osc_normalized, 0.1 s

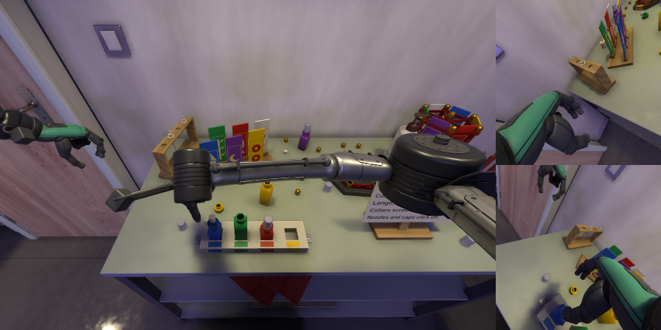R 392 129 967, 2 1 -100, 93 38 2, 66, tips 15 4 125, 24 85 126, 6 84 126, -10 40 66, -21 39 60. L 543 459 967, 1 0 -100, -86 50 -1, 38, tips 15 -20 125, 23 -74 125, 6 -73 125, -10 -40 66, -21 -39 60. Base. Head 0 40. Camera 115 0 1360, 71 0 -70, 0 -100 0

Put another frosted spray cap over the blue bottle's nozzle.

[0.020, 0.049, -0.042, -0.003, 0.002, 0.017, -0.03, -0.001, 0.028, 0.001, 0.000, -0.021, 0.000, 0.000, 0.000, 0.000, 0.000, 0.000, 0.000, 0.000, 0.000, 0.000, 0.000, 0.000, 0.000, 0.000, 0.000, 0.000, 0.21, 0.000, 0.000, 0.000, 0.000, 0.000, 0.000, 0.000, 0.000, 0.000, 0.000, 0.000, 0.000, 0.000, 0.000, 0.000, 0.000, 0.000, 0.000, 0.000, 0.000]
